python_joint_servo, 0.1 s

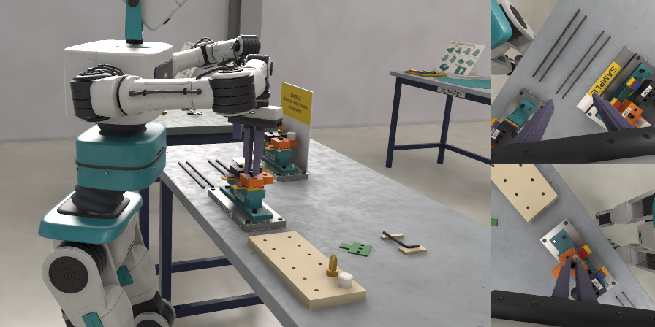R joints 97 18 -88 105 -82 93 -162, 379 -18 126, 0 -1 -100, -94 35 0, 12. L joints 100 71 -83 130 -77 100 -137, 330 280 152, 0 0 -100, 30 95 0, 87. Torso joints 366. Base. Camera 455 -1417 546, -6 96 -28, 100 8 5
right.servo_j([1.696, 0.306, -1.531, 1.839, -1.435, 1.619, -2.822])
right.gripper.move(0.012)
left.servo_j([1.739, 1.239, -1.446, 2.274, -1.346, 1.748, -2.389])
left.gripper.move(0.087)
torso.move(0.366)
base.move(0.000, 0.000, 0.000)

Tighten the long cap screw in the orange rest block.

right.servo_j([1.715, 0.308, -1.549, 1.846, -1.426, 1.597, -2.333])
right.gripper.move(0.000)
left.servo_j([1.740, 1.240, -1.445, 2.274, -1.345, 1.749, -2.389])
